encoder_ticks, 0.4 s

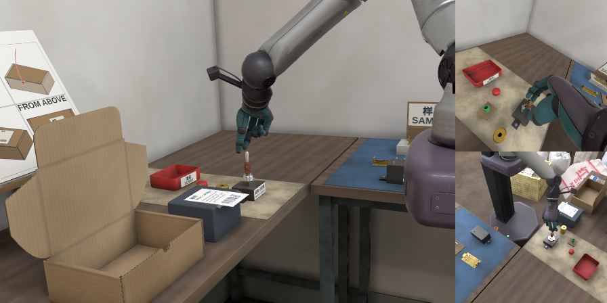R joints 58 53 50 103 74 -53 -43, 562 -262 136, 30 3 -95, 17 -98 2, 23, tips 15 28 124, 24 66 125, 6 66 125, -10 40 66, -21 39 60. Torso joints 675. Base. Camera 93 828 431, 41 -88 -25, -91 -41 -6
2712,2650,2617,3220,2889,1445,1563,23,15,28,124,24,66,125,6,66,125,-10,40,66,-21,39,60,675,0,0,2048

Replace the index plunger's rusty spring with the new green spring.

2686,2715,2571,3187,2867,1413,1677,22,15,30,125,24,64,125,6,64,125,-10,41,66,-21,39,59,675,0,0,2048
